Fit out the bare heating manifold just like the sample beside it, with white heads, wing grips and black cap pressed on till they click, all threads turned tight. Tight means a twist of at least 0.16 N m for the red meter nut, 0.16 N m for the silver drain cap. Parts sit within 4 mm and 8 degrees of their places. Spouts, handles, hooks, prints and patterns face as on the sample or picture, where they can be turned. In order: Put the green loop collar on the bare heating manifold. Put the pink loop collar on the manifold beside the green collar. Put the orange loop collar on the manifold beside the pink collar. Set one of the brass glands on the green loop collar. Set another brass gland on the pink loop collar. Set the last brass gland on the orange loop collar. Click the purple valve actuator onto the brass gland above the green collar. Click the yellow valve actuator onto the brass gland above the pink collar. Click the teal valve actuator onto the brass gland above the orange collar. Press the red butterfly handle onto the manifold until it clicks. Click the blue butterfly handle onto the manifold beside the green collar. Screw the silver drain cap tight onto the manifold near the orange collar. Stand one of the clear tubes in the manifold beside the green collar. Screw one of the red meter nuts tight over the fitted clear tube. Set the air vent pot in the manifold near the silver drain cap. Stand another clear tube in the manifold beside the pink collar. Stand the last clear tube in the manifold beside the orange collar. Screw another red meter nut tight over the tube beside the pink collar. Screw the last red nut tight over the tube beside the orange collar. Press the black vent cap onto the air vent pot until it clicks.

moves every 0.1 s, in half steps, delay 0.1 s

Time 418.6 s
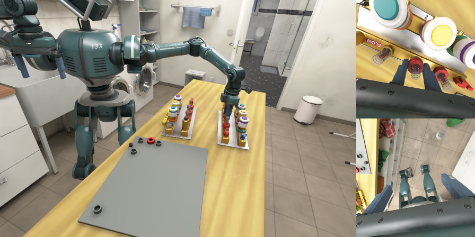C531 R383565409500600500400500492110e309521417 L563619450500600499500499400033e523549511

L500510500
L500508500
hold
L500502500
hold
hold
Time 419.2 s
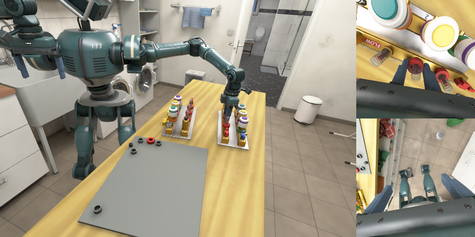C531 R382565409500600500400500492110e309521417 L563620450500600499500499400033e523549511

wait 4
L500502500500506500500
L500502500500542500500
L500502500500580500500
L500502500500602500500
L500502500500606500500
